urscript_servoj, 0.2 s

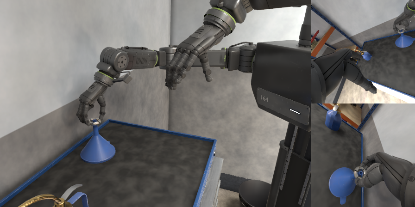R joints 86 38 -77 70 76 -63 12, 681 -211 128, 0 0 -100, 94 34 0, 35, tips 13 17 104, 20 64 105, 5 64 105, -9 36 47, -18 35 43. L joints 144 26 -116 103 102 -69 71, 503 58 310, 0 0 -100, -100 0 0, 81, tips 13 10 103, 18 -89 104, 3 -90 105, -11 -90 102, -24 -88 86. Torso joints 773. Camera 764 480 458, -36 -85 -38, -92 39 0
servoj([1.5089, 0.6710, -1.3463, 1.2298, 1.3229, -1.0922, 0.2177]) # right
rq_move(145) # right
set_thumb([0.013, 0.017, 0.104]) # right
set_index([0.020, 0.064, 0.105]) # right
set_middle([0.005, 0.064, 0.105]) # right
set_ring([-0.009, 0.036, 0.047]) # right
set_little([-0.018, 0.035, 0.043]) # right
servoj([2.5137, 0.4499, -2.0329, 1.7904, 1.7743, -1.2006, 1.2395]) # left
rq_move(0) # left
set_thumb([0.013, 0.010, 0.103]) # left
set_index([0.018, -0.089, 0.104]) # left
set_middle([0.003, -0.090, 0.105]) # left
set_ring([-0.011, -0.090, 0.102]) # left
set_little([-0.024, -0.088, 0.086]) # left
set_torso([0.773])

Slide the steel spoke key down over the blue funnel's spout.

servoj([1.4678, 0.6754, -1.3529, 1.2378, 1.3017, -1.0526, 0.2253]) # right
rq_move(191) # right
set_thumb([0.013, 0.031, 0.101]) # right
set_index([0.019, 0.057, 0.104]) # right
set_middle([0.005, 0.056, 0.103]) # right
set_little([-0.018, 0.036, 0.043]) # right
